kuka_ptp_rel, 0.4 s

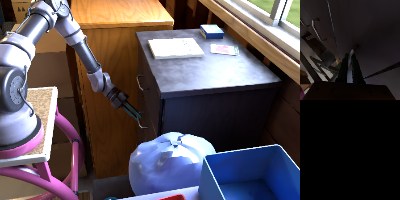R joints -75 73 -25 107 131 -45 63, 666 162 100, 65 -57 -50, 61 0 79, 10. Camera 503 -757 903, 18 78 -60, 98 -20 3

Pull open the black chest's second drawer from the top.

PTP_REL {A1 -3.81, A2 -0.78, A3 1.08, A4 3.69, A5 1.33, A6 -0.29, A7 3.03}
GRIP(0.4)
